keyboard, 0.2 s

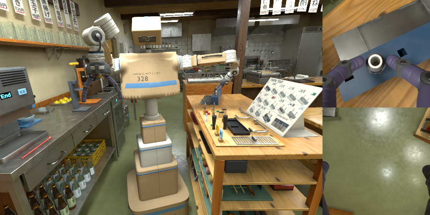R -253 156 671, 0 100 0, 97 0 24, 126, tips 0 -74 146, 0 74 147. L 498 319 1490, -43 77 48, 75 0 67, 30, tips 0 23 146, 0 -23 146. Base. Camera 1296, -1 30 95, 100 4 0

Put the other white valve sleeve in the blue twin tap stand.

L> z3 thumb 0 -1 0 index 0 1 0
